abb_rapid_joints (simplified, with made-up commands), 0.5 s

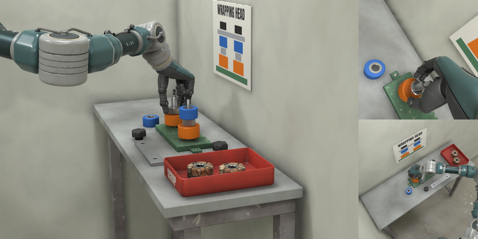R joints 64 73 -66 103 69 -56 22, 562 -322 72, -1 0 -100, 99 17 -1, 44, tips 15 17 125, 24 76 125, 6 76 125, -10 40 64, -22 39 58. Torso joints 633. Base. Camera -349 -1557 455, 58 77 -26, 79 -61 -3
MoveAbsJ [64.1,72.8,-66.2,102.6,69.2,-56.1,22.4], v10, fine, tool0;
g_MoveTo 43.9;
Set_thumb [15.1,17.0,124.6];
Set_index [23.5,75.8,125.4];
Set_middle [6.5,76.1,125.1];
Set_ring [-9.9,40.1,63.9];
Set_little [-21.6,38.6,57.6];
Set_torso [633.5];
Set_base [0.0,0.0,0.0];

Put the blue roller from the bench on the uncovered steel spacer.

MoveAbsJ [66.3,72.4,-64.7,104.2,70.0,-60.0,23.4], v50, fine, tool0;
g_MoveTo 57.6;
Set_thumb [15.1,9.9,124.7];
Set_index [23.5,82.3,125.4];
Set_middle [6.5,83.1,125.1];
Set_ring [-9.9,40.1,65.9];
Set_little [-21.1,39.1,59.3];
